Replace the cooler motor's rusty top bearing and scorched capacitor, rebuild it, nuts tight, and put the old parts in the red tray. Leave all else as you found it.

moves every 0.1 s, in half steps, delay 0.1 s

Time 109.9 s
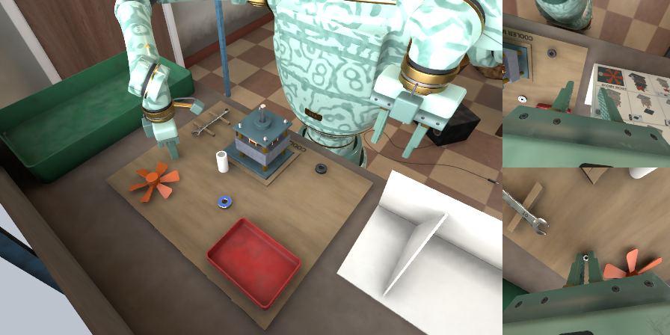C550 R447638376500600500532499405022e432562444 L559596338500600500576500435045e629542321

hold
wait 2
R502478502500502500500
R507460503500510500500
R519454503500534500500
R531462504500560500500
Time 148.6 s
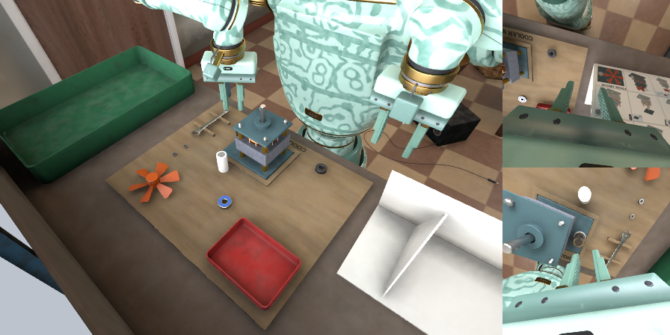C550 R489609389500600500404500529024e435557437 L559596338500600500576500435045e629542321

R552470507500600500500
R552470507500600498500
R553472500500600498500
R558484475500598500500
R564498448502592500500
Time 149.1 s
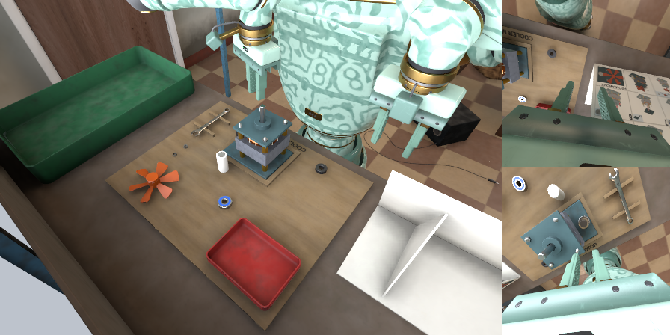C550 R503602387499600500465500594024e442558424 L559595338500600500576500435045e629542321

R559506436502580498500e554526427
R550508440500564498500e550524440
R536506455498546500500e539516458
R523504469498530500500
R512502486498516500500
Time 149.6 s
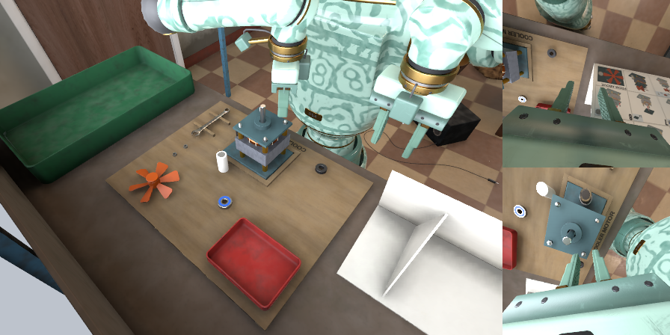C550 R515604374500600500518500598024e454562409 L559595338500600500576500435045e629542321

hold
hold
hold
R500514500
R500528500
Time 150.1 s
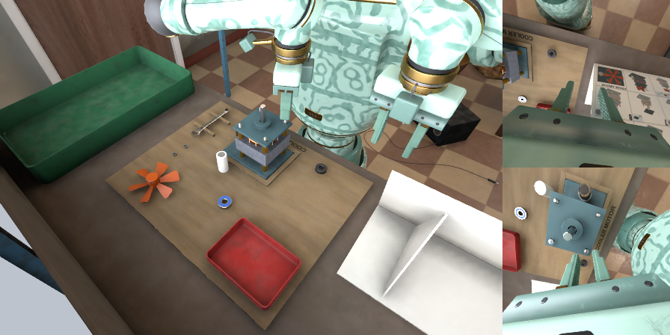C550 R516605373500600500520500598024e455564409 L559595338500600500576500435045e629542321

R500532500
R502526500
R502514500
R500504502
R500500502
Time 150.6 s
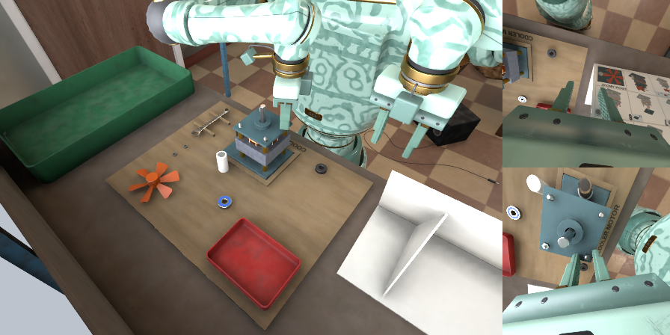C550 R516611373500600500520500598024e455567409 L559596338500600500576500435045e629542321

hold
R500500500500500500476
hold
hold
hold
R500500500500492500500
